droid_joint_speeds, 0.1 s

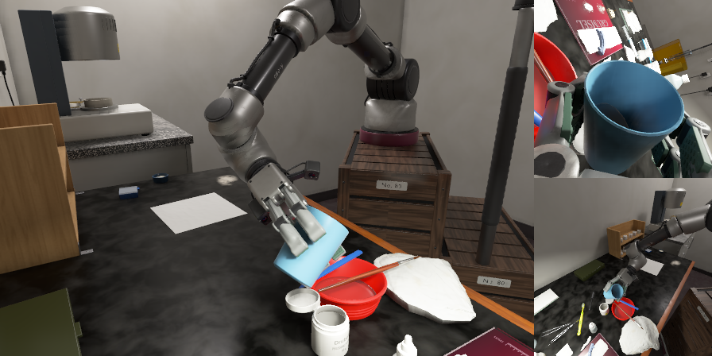R joints -67 60 69 85 59 8, 361 690 122, -66 65 -38, 27 67 69, 69. Camera 286 1145 376, 29 -90 -31, -96 -30 -3

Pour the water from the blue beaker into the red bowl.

[0.00, 0.02, -0.06, -0.07, 0.03, 0.03, 0.44]
